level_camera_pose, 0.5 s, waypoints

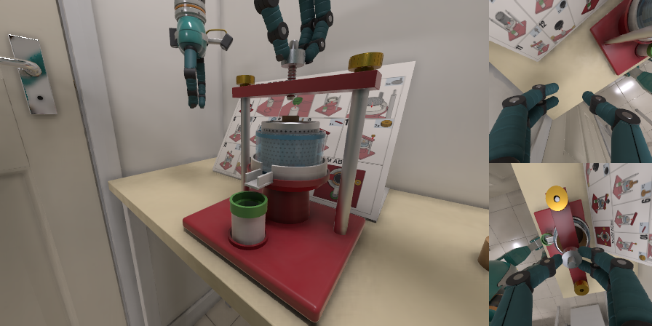R 63 -79 275, 0 100 -1, 80 0 60, 21, tips 0 -19 145, 12 19 146, -12 18 146. L -108 -27 431, -1 100 -1, 13 -1 -99, 35, tips 0 27 146, 12 -26 147, -12 -26 147. Base. Head 34 15. Camera 174, 0 26 97, 100 0 0
R516480319500600499580500560021t500500500i500500500m500500500 L473493358499600499513499401035t500500500i500500500m500500500 B500500500 E500500

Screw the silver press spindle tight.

R516480320501600499589499454008t500499500i500499500m500499500 Lm500499499 E499500
